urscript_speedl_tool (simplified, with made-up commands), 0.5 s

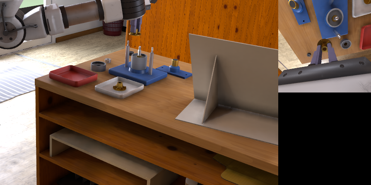R 18 446 1745, -1 100 -1, -60 -2 -80, 18. Base. Camera 608, 3 38 93, 100 -7 0

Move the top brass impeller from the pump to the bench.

speedl(in_tool([-0.116, -0.097, 0.183, 0.00, 0.00, 0.00]), a=5)
rq_move(255)
set_base([0.000, 0.000, 0.000])
